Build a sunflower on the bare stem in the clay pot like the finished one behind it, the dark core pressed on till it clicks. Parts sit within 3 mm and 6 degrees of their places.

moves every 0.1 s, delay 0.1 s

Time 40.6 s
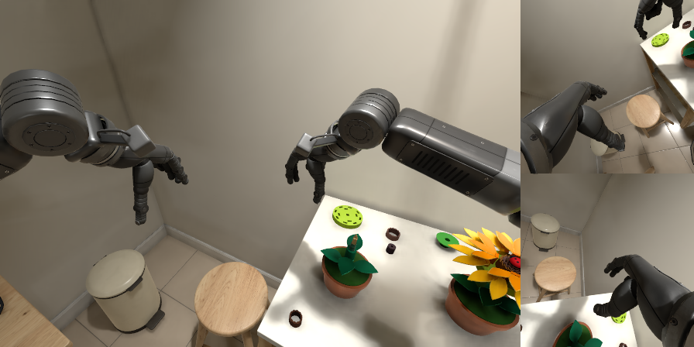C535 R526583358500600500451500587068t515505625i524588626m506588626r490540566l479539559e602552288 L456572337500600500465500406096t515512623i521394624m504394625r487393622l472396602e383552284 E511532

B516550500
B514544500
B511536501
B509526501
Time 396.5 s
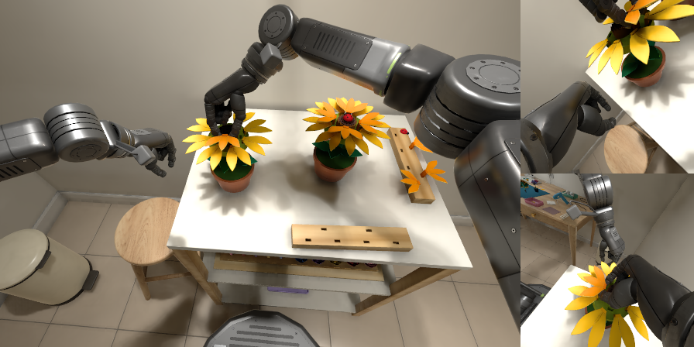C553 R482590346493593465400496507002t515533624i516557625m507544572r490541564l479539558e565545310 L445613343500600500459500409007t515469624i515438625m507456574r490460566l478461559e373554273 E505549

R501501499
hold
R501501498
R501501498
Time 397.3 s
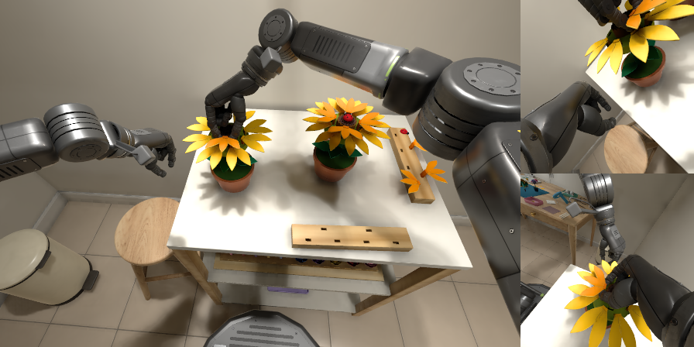C553 R482591346493593465400496507002t515533624i516557625m507544572r490541564l479539558e565546310 L445613343500600500459500409007t515469624i515438625m507456574r490460566l478461559e373554273 E505549

R502502499
hold
Rt499500500i500499500
Rt500499500i500501500
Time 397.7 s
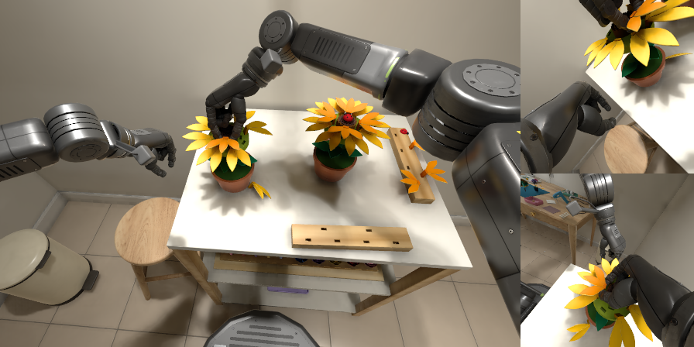C553 R482592346493593465400496507002t516534624i516557625m507544572r490541564l479539558e565547310 L445613343500600500459500409007t515469624i515438625m507456574r490460566l478461559e373554273 E505549

Rt500498500i500501500
Ri500502500
Ri500501500
hold
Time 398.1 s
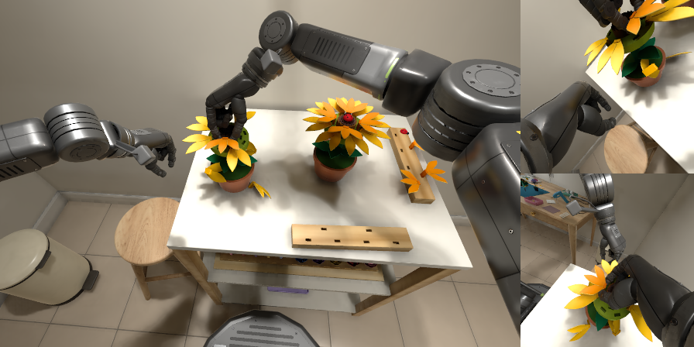C553 R483592346493593465400496507003t516533624i516559626m507544572r490541564l479539558e565547310 L445613343500600500459500409007t515469624i515438625m507456574r490460566l478461559e373554273 E505549

Rt499497501
hold
hold
R501500500t499493501i500503500
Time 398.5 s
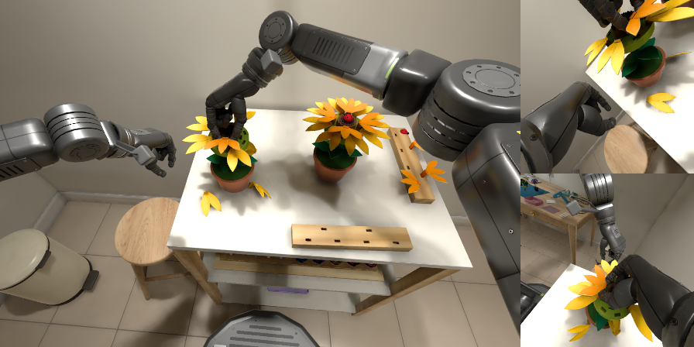C553 R483592346493593465400496507004t516533624i516559626m507544572r490541564l479539558e565547310 L445613343500600500459500409007t515469624i515438625m507456574r490460566l478461559e373554273 E505549

Rt499493500
R501498500t498492500
R501496500i499501500
R501493500
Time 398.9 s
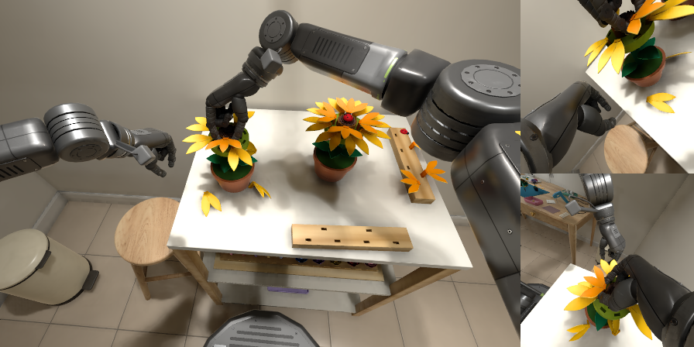C553 R483592346494593465400496507010t515528624i516562626m507544572r490541564l479539558e565547310 L445613343500600500459500409007t515469624i515438625m507456574r490460566l478461559e373554273 E505549

R501490500t500501500i499502500m500500501l500500501
R501487501t501504500r500500501
R501485502m500500502r500500502l500500502
R501485501t500503500i500501500
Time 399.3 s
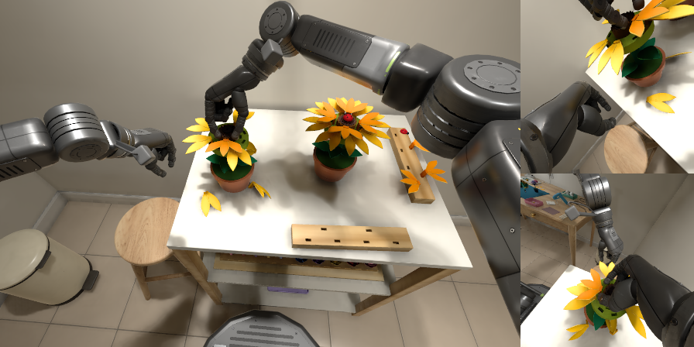C553 R483588347493593465400496507011t515528624i515563626m507544573r490541565l479539558e564545310 L445613343500600500459500409007t515469624i515438625m507456574r490460566l478461559e373554273 E505549

R501485500
R501490499
hold
hold
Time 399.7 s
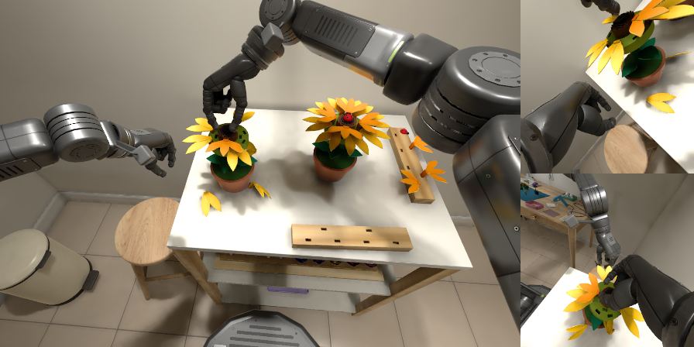C553 R483584348493593465400496507009t515530624i515564625m507544574r490541566l479539560e563543310 L445613343500600500459500409007t515469624i515438625m507456574r490460566l478461559e373554273 E505549

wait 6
R501501497503499499500t500501500i500498500
R500503496507498498500m500500499r500500499l500500499e505492498
R500504495510498498500m499500500r500499500l500499500
R500504495510498498500t500501500i500500499
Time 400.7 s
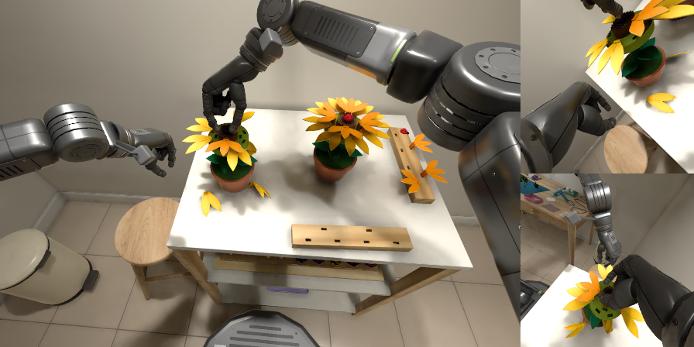C553 R483585347496595471400497505008t515530624i515562626m507544574r490541566l479539559e564542309 L445613343500600500459500409007t515469624i515438625m507456574r490460566l478461559e373554273 E505549

R500504494510498498500i500501500m500500501r500500501
R501504495509498498500i500501500
R501503496506499498500l500501500
hold
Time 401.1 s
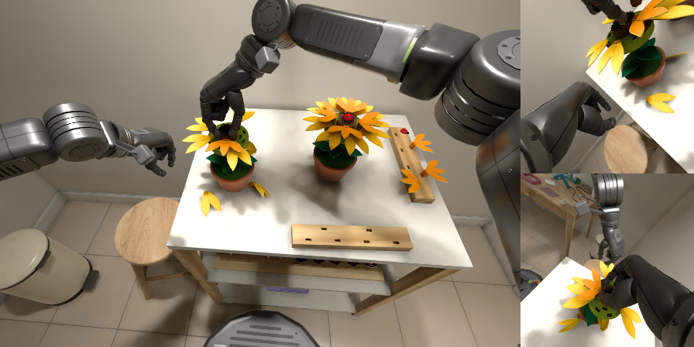C553 R482587346499599483400500502007t515531624i516563625m506544574r490540566l479538560e568539309 L445613343500600500459500409007t515469624i515438625m507456574r490460566l478461559e373554273 E505549

R501498499501500500500
hold
R501498499
hold
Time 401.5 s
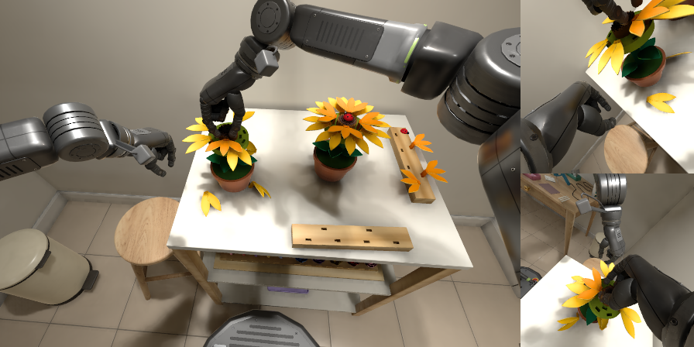C553 R482587346500599485400500502007t515531624i516563625m506544574r490540566l478539560e568538309 L445613343500600500459500409007t515469624i515438625m507456574r490460566l478461559e373554273 E505549

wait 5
R501501499
R501503499
R501504499
R501504499
R501504499
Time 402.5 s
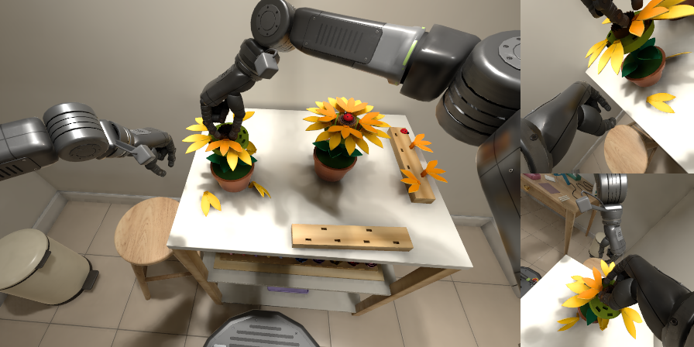C553 R482588346500599484400500502007t515531624i516563625m506544574r490540566l478539560e568539309 L445613343500600500459500409007t515469624i515438625m507456574r490460566l478461559e373554273 E505549

R501504499
hold
R501500499
hold
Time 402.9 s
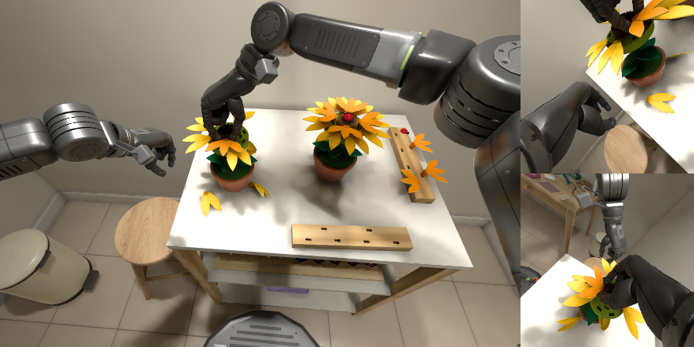C553 R482590346500599484400500502007t515531624i516563625m506544574r490540566l478539560e568540309 L445613343500600500459500409007t515469624i515438625m507456574r490460566l478461559e373554273 E505549

hold
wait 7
R501501499
R500502499
R500503499
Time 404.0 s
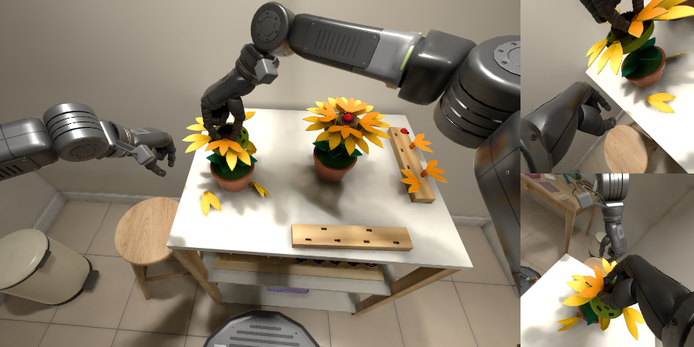C553 R482590346500599485400500502007t515531624i516563625m506544574r490540566l478539560e568540309 L445613343500600500459500409007t515469624i515438625m507456574r490460566l478461559e373554273 E505549

R500502499
R501501498
hold
hold
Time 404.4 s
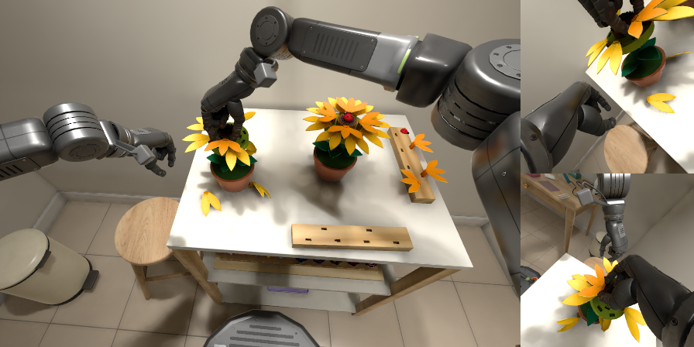C553 R482592346500599485400500502007t515531624i516563625m506544574r490540566l478539560e568541309 L445613343500600500459500409007t515469624i515438625m507456574r490460566l478461559e373554273 E505549

R501499499t500502500i500498500
Ri500499500m500500499r500500499l501500499
Ri500499500m499500500l501500500
R501499499t500501500i500499500m500500499
Rm500500501
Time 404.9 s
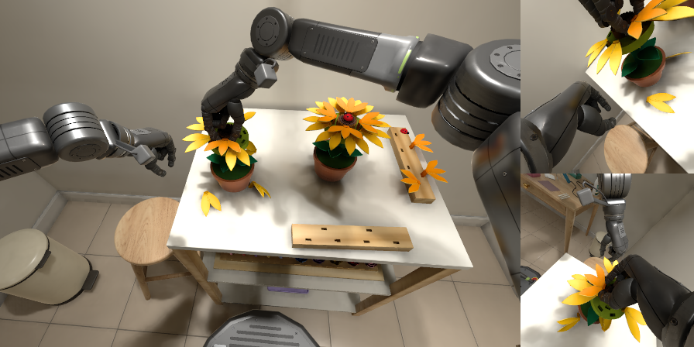C553 R482592346500599485400500502005t515533624i516562625m506544574r490540566l479539559e568541309 L445613343500600500459500409007t515469624i515438625m507456574r490460566l478461559e373554273 E505549

hold
R501499498t500502500i500498500
Rt500501500m500500499
Rt500501500m500500498l500500499
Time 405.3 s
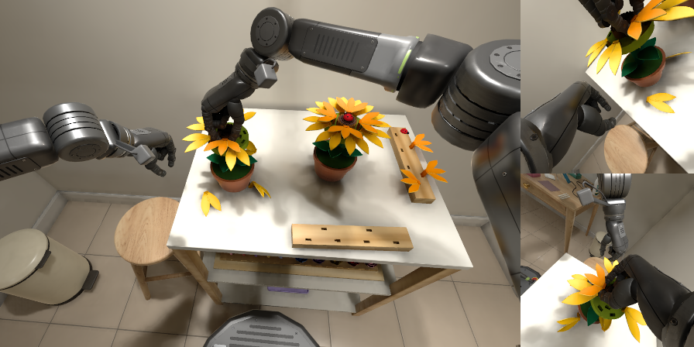C553 R482592346500599484400500502004t515533624i516560625m506544575r490540566l479539559e568541309 L445613343500600500459500409007t515469624i515438625m507456574r490460566l478461559e373554273 E505549

R501499499t500502500i500498500r500500499
Rm500500498r500500498
Rl500500499
Rt500503499i501497499
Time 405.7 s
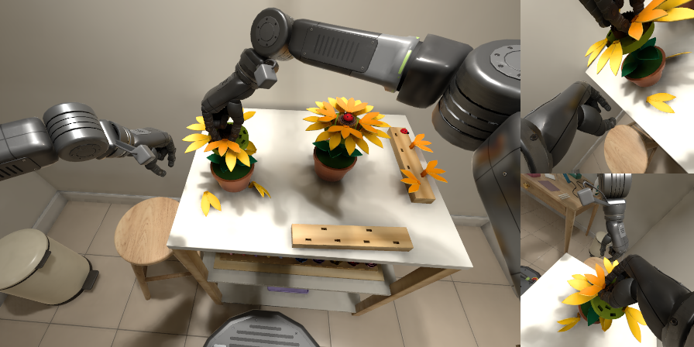C553 R482592346500599485400500502002t516534625i516559626m506544573r490540565l479539559e568541309 L445613343500600500459500409007t515469624i515438625m507456574r490460566l478461559e373554273 E505549

R501498499499500500500
R501497499498500500500i500498499
R501496499
R501496499499500500500
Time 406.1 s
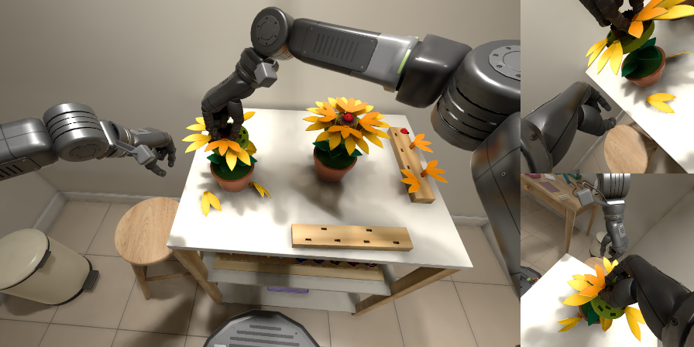C553 R482592346500599483400500502002t515534624i516559625m506544572r490540564l479539558e568541309 L445613343500600500459500409007t515469624i515438625m507456574r490460566l478461559e373554273 E505549

R500495499499500500500
R500493499
R501493498
R501493498
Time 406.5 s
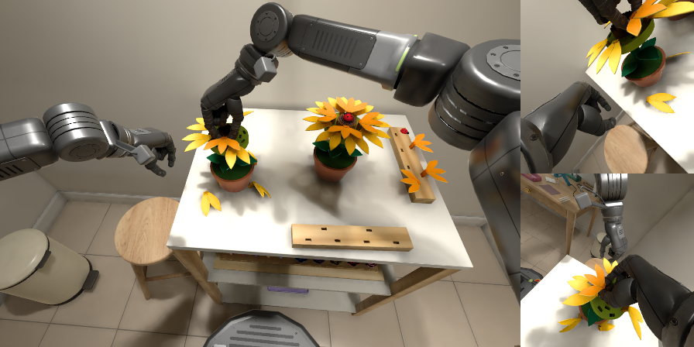C553 R482590346500598482400500502002t515535624i516559625m506544572r490540564l479539558e567541309 L445613343500600500459500409007t515469624i515438625m507456574r490460566l478461559e373554273 E505549

R501492499e498493499
R501489499
R501489499
R501490498
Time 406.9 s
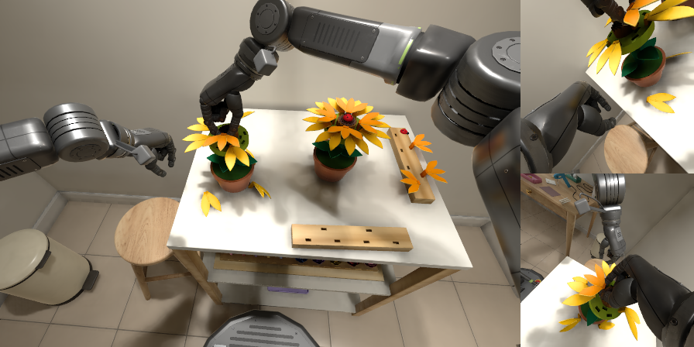C553 R482588346500598482400500502002t515535624i516559625m506544572r490540564l479539558e567539309 L445613343500600500459500409007t515469624i515438625m507456574r490460566l478461559e373554273 E505549

R501493499
hold
hold
hold
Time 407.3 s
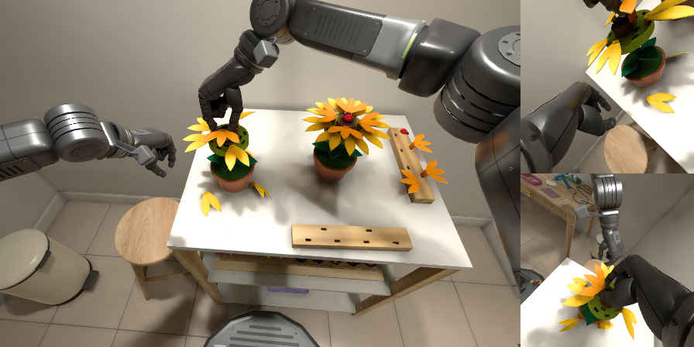C553 R482585346500598482400500502002t515535624i516559625m506544572r490540564l479539558e567538309 L445613343500600500459500409007t515469624i515438625m507456574r490460566l478461559e373554273 E505549

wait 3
R504490497500503500500
R508480496500506500500
R518469493500510501500
R530465491499513501500e535474487
R541465490499515501500e544474482
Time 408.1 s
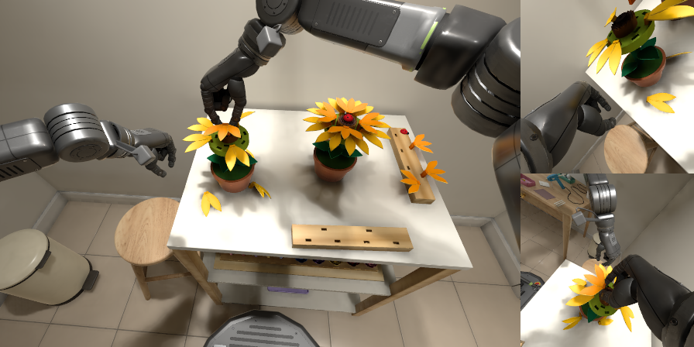C553 R485579345498598482400500510001t515535624i516559625m506544572r490540564l479539558e573534307 L445613343500600500459500409007t515469624i515438625m507456574r490460566l478461559e373554273 E505549

R548469491499515500500e547477477
R552474493499515501500e546483476
R555480495498516500500e546487472
R556483497498516500500e544493471
